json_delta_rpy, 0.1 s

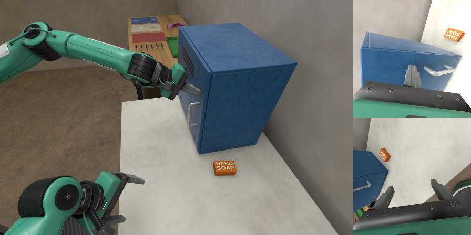R 541 -300 236, 53 8 -85, -74 -45 -50, 96. L 869 -97 352, 81 -24 -53, -52 9 -85, 0. Base. Camera 567 -521 725, 33 63 -70, 89 -46 0

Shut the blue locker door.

{"right": {"position": {"x": -0.3, "y": 0.1, "z": 0.2}}, "left": {"position": {"x": 1.9, "y": -0.8, "z": -0.3}}}
